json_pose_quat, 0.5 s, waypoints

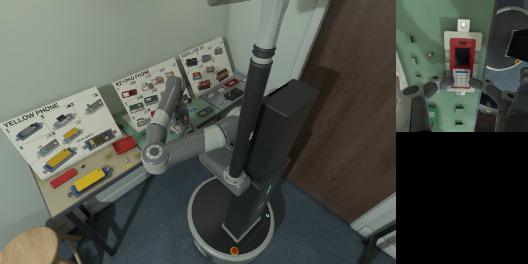R 416 88 21, 0 0 -100, -100 -3 0, 29, tips 0 -28 158, 30 124 158, 0 24 161, -30 124 158. Base. Camera -309 568 859, 53 -46 -72, -65 -76 0
{"arm": {"position": [0.416, 0.088, 0.021], "rotation": [0.001, -0.716, 0.698, 0.000], "gripper": 0.029, "thumb": [0.000, -0.028, 0.158], "index": [0.030, 0.124, 0.158], "middle": [0.000, 0.024, 0.161], "ring": [-0.030, 0.124, 0.158]}, "base": [0.000, 0.000, 0.000]}

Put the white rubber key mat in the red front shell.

{"arm": {"gripper": 0.012, "thumb": [0.000, -0.022, 0.158], "index": [0.030, 0.124, 0.157], "middle": [0.000, 0.013, 0.160], "ring": [-0.030, 0.124, 0.157]}}
